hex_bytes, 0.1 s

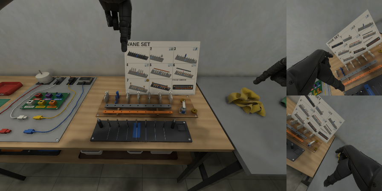R 348 189 218, 0 100 0, 0 0 100, 72, tips 15 -12 123, 16 105 124, 6 44 74, -10 40 66, -21 39 60. L -52 100 363, 0 100 0, 0 0 -100, 72, tips 15 12 123, 16 -105 124, 6 -44 74, -10 -41 66, -21 -39 60. Base. Head 0 32. Camera 1265, 0 67 74, 100 0 0

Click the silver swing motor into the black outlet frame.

82B82B82F8018038C74A880283680C7FA7D280580080080080080080080080080080080080080080080040D800800800800800800800800800800800800800800800800800800800800
